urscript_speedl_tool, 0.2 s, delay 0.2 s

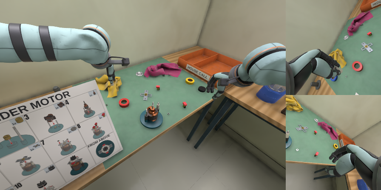R 272 305 335, 0 100 0, 3 0 100, 23, tips 13 22 104, 20 57 105, 5 57 105. L -124 290 398, 0 100 0, 16 0 -99, 5, tips 12 -29 105, 21 -45 106, 5 -47 105. Base. Camera 506, 1 69 73, 100 -2 0

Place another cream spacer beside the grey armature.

speedl(in_tool([0.000, 0.000, 0.000, 0.00, 0.00, 0.00]), a=5) # right
rq_move(183) # right
set_thumb([0.000, 0.000, 0.000]) # right
set_index([0.000, 0.000, 0.000]) # right
set_middle([0.000, 0.000, 0.000]) # right
speedl(in_tool([0.186, 0.131, 0.057, -0.02, 0.02, -0.24]), a=5) # left
rq_move(255) # left
set_thumb([0.000, 0.000, 0.000]) # left
set_index([0.000, 0.000, 0.000]) # left
set_middle([0.000, 0.000, 0.000]) # left
set_base([0.000, 0.000, 0.00])
